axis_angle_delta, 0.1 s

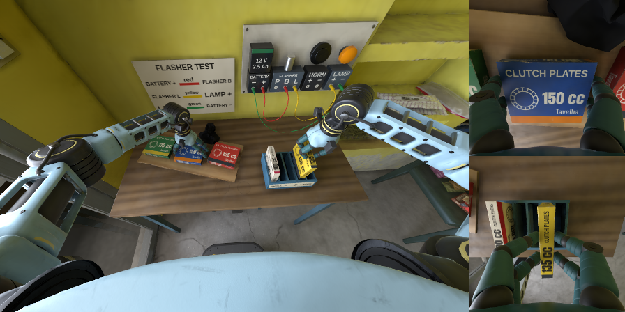R 422 -284 173, 12 0 -99, 1 -100 0, 15, tips 18 -15 129, 19 16 129, -19 16 129, -19 -15 130. L 558 168 26, 0 0 -100, -22 -98 0, 112, tips 19 72 129, 19 -73 128, -19 -73 128, -19 72 128. Base. Head -4 56. Camera 124 -6 618, 55 -3 -83, -6 -100 0

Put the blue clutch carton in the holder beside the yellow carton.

right position: -0.2 0.0 -0.5; rotation: 0.10 0.99 0.01 0.8; gripper: 0.0; thumb: 0.0 2.1 -1.0; index: 0.0 -3.5 -2.2; middle: 0.0 -3.4 -2.2; ring: 0.0 3.7 -2.5
left position: 0.0 0.1 -0.1; rotation: 0.71 -0.22 0.67 0.1; thumb: 0.0 -1.4 0.4; index: 0.0 1.9 0.5; middle: 0.0 1.8 0.5; ring: 0.0 -1.5 0.5
base: 0.0 0.0 0.0
head: 0.0 -0.1
